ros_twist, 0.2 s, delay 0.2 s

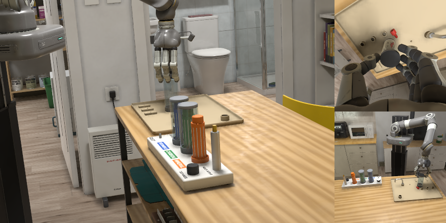R 456 395 142, 0 -1 -100, 1 -100 1, 53, tips 0 -40 176, 30 28 178, 0 37 178, -30 28 178. Base. Camera 951 -1618 534, -24 94 -25, 97 23 -7

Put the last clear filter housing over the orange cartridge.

twist: {linear: {x: 0.000, y: 0.000, z: 0.000}, angular: {x: 0.00, y: 0.00, z: 0.00}}
gripper: {position: 0.036}
thumb: {thumb_x: 0.000, thumb_y: 0.025, thumb_z: -0.008}
index: {index_x: 0.000, index_y: -0.017, index_z: -0.003}
middle: {middle_x: 0.000, middle_y: -0.019, middle_z: -0.003}
ring: {ring_x: 0.000, ring_y: -0.014, ring_z: -0.003}
cmd_vel: {linear: {x: 0.000, y: 0.000}, angular: {z: 0.00}}
